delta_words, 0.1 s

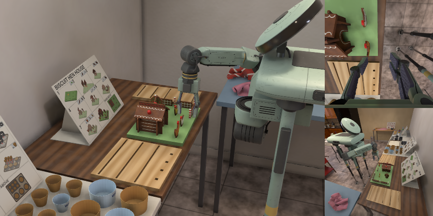R 112 772 1513, -3 100 -7, 95 0 -30, 57. Base. Camera 926, 0 45 89, 100 -1 0

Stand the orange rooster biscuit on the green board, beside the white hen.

R right 34 down 6 near 10 tipaway 4 tipright 2 open 13 B500500500
